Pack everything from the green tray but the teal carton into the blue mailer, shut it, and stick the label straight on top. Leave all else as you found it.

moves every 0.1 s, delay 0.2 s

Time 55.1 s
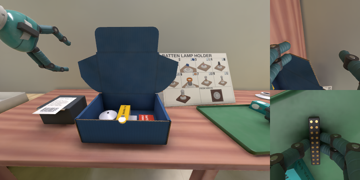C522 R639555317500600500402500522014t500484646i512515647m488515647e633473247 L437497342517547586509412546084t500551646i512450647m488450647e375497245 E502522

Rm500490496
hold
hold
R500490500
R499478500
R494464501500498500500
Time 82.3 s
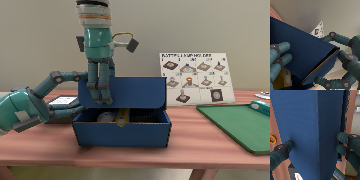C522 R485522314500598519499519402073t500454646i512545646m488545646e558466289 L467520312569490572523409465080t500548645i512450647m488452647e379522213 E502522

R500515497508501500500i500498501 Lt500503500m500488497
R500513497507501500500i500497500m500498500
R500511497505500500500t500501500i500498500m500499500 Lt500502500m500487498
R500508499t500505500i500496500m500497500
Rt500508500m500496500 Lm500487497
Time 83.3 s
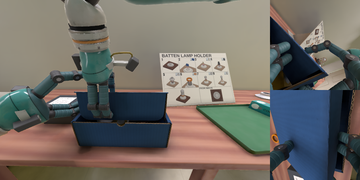C522 R485529312500594534499534406073t500455645i512545647m488545647e559468289 L468520312569491572523409466083t500551646i512450647m488451647e379523213 E502522

R500503500497501500500t500503500i500498500m500498500 L496497502m500487497
R500501496494501500500t500501500i500499500m500499500 L489497501
R500500494491500500500t500499500i500501500m500501500 L481498500e485479498
R500502494489500500500t500499500i500503500m500502500 L474499499m500497500
R500505493488500500500t500499500i500503500m500503500 L469496498m500504501
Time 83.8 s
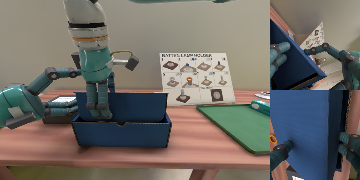C522 R485528310500595530498530405077t500453645i512547647m488547647e559468289 L465519312569491572523408467089t500551646i512450647m488440644e378521212 E502522

R500509491487500500500i500502500m500502500 L468493496m500510502
R500511491488500500500i500501500m500501500 L469488496m500510502
R500514492 L474486495
R500515493t500504501 L480486496m500504501
R500513494500500500500t500505501 L487488496
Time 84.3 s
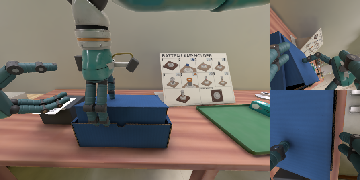C522 R485532306500599512498512401085t500447645i512549647m488549647e559471288 L449515310569491572523408467085t500551646i512450647m488447646e367502210 E502522

R500511496t500506501 L492492497
R500508498500500500500t500507501
R500506498
R500505498t500507500
R500504499
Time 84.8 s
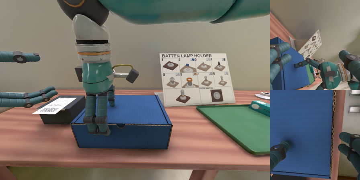C522 R485537305500599513498513401083t500449646i512549647m488549647e559474288 L444510308569491572523408467084t500551646i512450647m488450647e364492207 E502522

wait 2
R500503499
R500504499
Rt500503500
R500504499499500500500
hold
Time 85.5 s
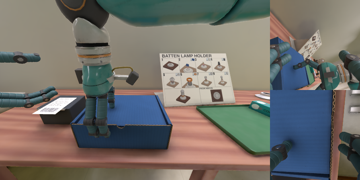C522 R485537305500599514498514401081t500451645i512549647m488549647e559475288 L444511309569491572523408467084t500551646i512450647m488450647e364493207 E502522

R500504500
R500502500
R500495500t500503500
R501486500499499500500
R503473505502497501500t500499500
R507467508505494503500t500497500
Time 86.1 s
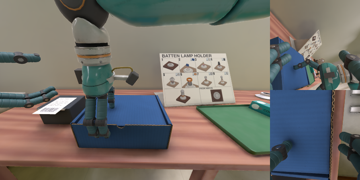C522 R485537304500599514498514401079t500453645i512549647m488549647e559474288 L444511309569491572523408467084t500551646i512450647m488450647e364493207 E502522

R510471512509491505500t500496500
R511479514511489506500
R510486512509490505500
R507491508506493503500
R503496504
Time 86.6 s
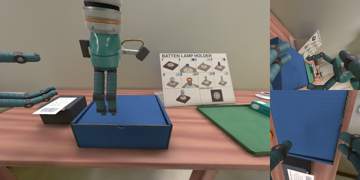C522 R488523309491596525509526404082t500450645i512549647m488549647e568467288 L444510309569491572523408467084t500551646i512450647m488450647e364493207 E502522

hold
hold
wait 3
R500501500500500501500
hold
hold
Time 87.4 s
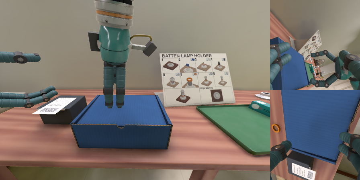C522 R490520311487595529514531406082t500450645i512549647m488549647e572466288 L444510309569491572523408467084t500551646i512450647m488450647e364493207 E502522

hold
B497498502
B488491507
B478482513
B471477516
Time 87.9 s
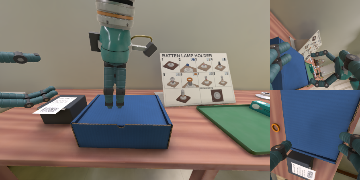C522 R490521311486595529514531406082t500450645i512549647m488549647e573466287 L444511309569491572522408467084t500551646i512450647m488450647e364492208 E502522

R503498496 B472478515
B481485511
hold
hold
hold
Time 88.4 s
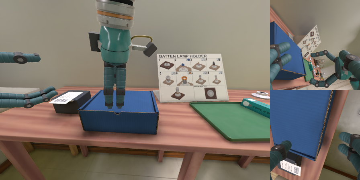C522 R490520311486594530514532406082t500450645i512549647m488549647e572467289 L444510309569491572523409466084t500551646i512450647m488450647e363493209 E502522

hold
hold
hold
hold
hold
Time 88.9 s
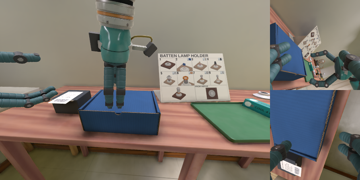C522 R490520311486594530514532406082t500450645i512549647m488549647e572466288 L444510309569491572523408467084t500551646i512450647m488450647e364493207 E502522

hold
R505499502503497500500t500498501i500501500m500502500 L496504504497497500500i500502500m500501500
R510498506507494501500t500490501i500510500m500510500 L491509510492493500500t500491500i500510500m500510500
R516497511512490501500t500483500i500518500m500518500 L486515517487489500500t500489500i500512500m500512500
R520496515515486502500t500487500i500516500m500516500 L484519521483485499500t500490500i500512500m500512500
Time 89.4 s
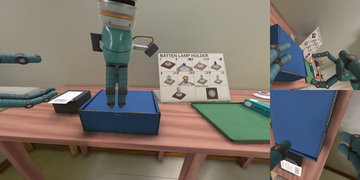C522 R491520312485594532517534408084t500448646i512550647m488550647e573466288 L442512310567493574523407470083t500551646i512451647m488450647e364493207 E502522

R523495518517483503500t500490499 L483521521481483499500t500494500i500512500m500512500
R522495521518482505500 L483521517479482499500t500496500i500512500m500512500e545572488
R520495525519481507500 L484521515478481500500t500489500i500512500m500512500
R518495528519481509500 L486521512477480500500t500488500i500512500m500512500
R515497530517480511500 L489521508476480499500t500488500i500505500m500506500
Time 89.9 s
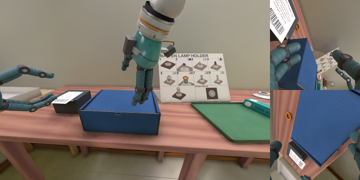C522 R502517324464577553539564433119t500431645i512567647m488568647e596468280 L432524321540523589524404514049t500537646i512471647m488471647e381525201 E502522

R512496531516480512500 L492518504477480499500t500492500i500505500m500506500
R508497530514482512500 L495516500479481500500t500494500i500504500
R504498527512484512500 L497514497481483500500t500497499i500503499m500503499
R501498520508487510500 L498510496485487499500t500490497i500507498m500508498
R501497514506491507500e498482503 L499507496490492499500t500498500i500501500m500501500
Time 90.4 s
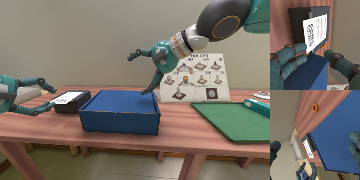C522 R507516338435554554541584465120t500431645i512567647m488568647e610473272 L428533323513554583511416553027t500524646i512479647m488479647e393536211 E502522

R501497508e498486503 L500504498494496500500
R501499503501499501500e499495502 Lm500497501
Re500499500
hold
hold
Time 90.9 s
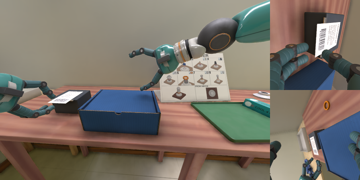C522 R508514343426544550537590476120t500431645i512567647m488568647e610467273 L427535321505564576504423564023t500521646i512481646m488481647e396537219 E502522

hold
hold
hold
L500499499
hold
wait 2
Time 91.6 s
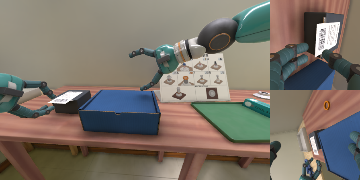C522 R508514343426544550537590476120t500431645i512567647m488568647e610467273 L427535321505564577504423564023t500521646i512481646m488481647e396537219 E502522

L497505507
L494510513
L495511516
L497507517
L499503516
